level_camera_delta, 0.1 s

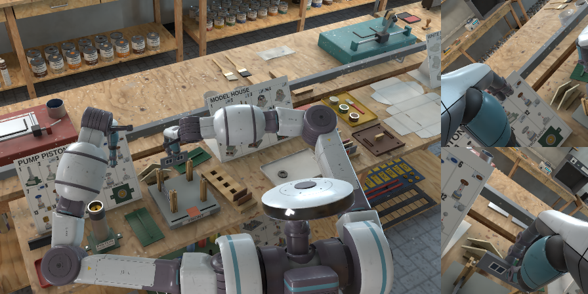R -153 1249 1378, -2 100 7, -46 -7 88, 1, tips 21 47 153, 34 68 155, 9 69 154. L -362 1145 1282, 0 100 0, 16 0 -99, 119, tips 22 14 152, 30 -130 154, 6 -130 154. Camera 1449, 2 66 75, 100 -3 0

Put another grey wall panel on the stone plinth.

R500504500500500500499t502513496i499494498m499495498 L500500500
